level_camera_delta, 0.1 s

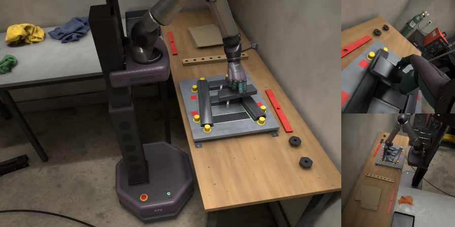R 266 826 984, 0 100 0, 16 0 -99, 45, tips 15 17 124, 24 76 125, 6 76 126, -10 43 56, -22 42 51. Base. Camera 1804, -4 70 72, 100 6 0

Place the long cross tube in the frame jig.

R486501465499501501485t503535490i498481496m500482494r500500500l501499501 B500500500
